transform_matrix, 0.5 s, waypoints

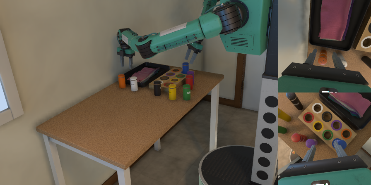R 424 -59 143, 29 26 -92, 79 -61 7, 64. L 753 167 129, 4 0 -100, -100 0 -4, 55. Base. Camera -401 1534 779, 56 -71 -43, -81 -59 -8
right matrix: 0.547 0.787 0.285 0.424 0.746 -0.613 0.259 -0.059 0.379 0.071 -0.923 0.143; gripper: 0.064
left matrix: 0.005 -0.999 0.044 0.753 -1.000 -0.005 0.003 0.167 -0.003 -0.044 -0.999 0.129; gripper: 0.055
base: 0.000 0.000 0.000

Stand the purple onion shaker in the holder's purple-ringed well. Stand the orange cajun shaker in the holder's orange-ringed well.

right matrix: 0.501 0.854 0.141 0.402 0.844 -0.518 0.139 -0.024 0.191 0.049 -0.980 0.132
left matrix: 0.004 -1.000 0.025 0.755 -1.000 -0.003 0.012 0.209 -0.012 -0.025 -1.000 0.125; gripper: 0.060
